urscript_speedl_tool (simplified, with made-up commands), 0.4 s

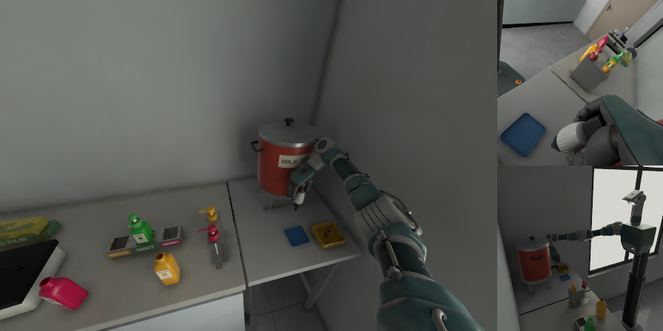R 212 524 512, 0 100 -1, -93 0 -36, 34, tips 14 20 124, 24 71 126, 6 68 125, -10 40 65, -21 40 58. Base. Camera 724, 0 59 81, 100 0 0

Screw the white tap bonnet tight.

speedl(in_tool([0.004, -0.003, 0.002, 0.01, 0.01, 1.88]), a=5)
rq_move(206)
set_thumb([0.003, 0.013, -0.002])
set_index([-0.001, -0.010, -0.001])
set_middle([0.001, -0.009, -0.003])
set_ring([0.000, 0.000, -0.006])
set_little([-0.001, 0.001, -0.006])
set_base([0.000, 0.000, 0.000])
